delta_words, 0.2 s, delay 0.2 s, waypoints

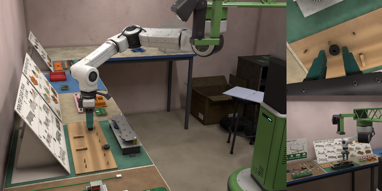R -229 583 1257, 0 100 0, 13 0 -99, 37. Base. Camera 626, 1 34 94, 100 -2 0

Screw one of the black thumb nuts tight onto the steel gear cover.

R down 20 B500500500
